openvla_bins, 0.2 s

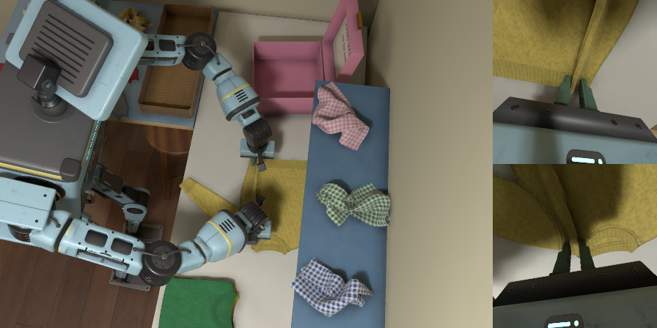R 20 241 1668, 1 43 90, 100 6 -4, 17. L 39 -7 1789, 2 44 90, -100 -6 5, 17. Base. Camera 2399, -1 -44 -90

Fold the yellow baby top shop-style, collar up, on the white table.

128 128 128 128 127 128 27 128 127 128 128 128 128 27 128 128 128
